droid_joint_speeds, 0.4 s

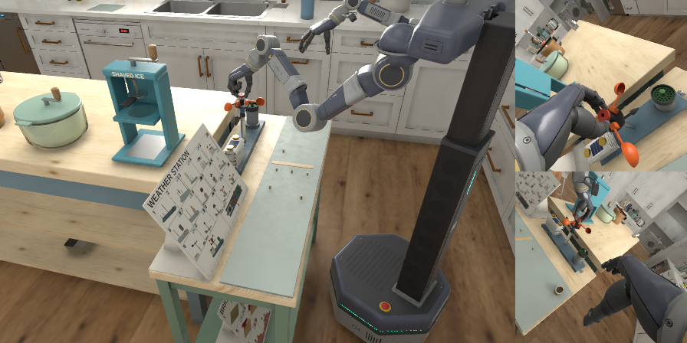R joints 41 74 -64 81 86 -68 -22, 584 -116 1121, 10 14 -98, 57 80 17, 96, tips 15 -12 123, 21 106 124, 4 106 125, -13 107 122, -28 104 102. L joints 21 53 -28 76 7 -90 27, 642 275 1047, 0 1 -100, -93 -37 0, 19, tips 15 -30 124, 24 -65 126, 6 -64 125, -10 -40 63, -21 -39 57. Torso joints 658. Base. Camera -353 1214 1705, 56 -57 -61, -73 -69 -2

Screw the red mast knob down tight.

[0.00, 0.00, 0.00, 0.00, 0.00, 0.00, 0.00, 0.00, 0.000, 0.000, 0.000, 0.000, 0.000, 0.000, 0.000, 0.000, 0.000, 0.000, 0.000, 0.000, 0.000, 0.000, 0.000, 0.31, 0.21, 0.08, -0.46, 1.41, 0.19, -2.15, 0.96, 0.000, 0.000, 0.000, 0.000, 0.000, 0.000, 0.000, 0.000, 0.000, 0.000, -0.001, -0.007, -0.001, -0.001, -0.006, 0.001, 0.000, 0.000, 0.000]
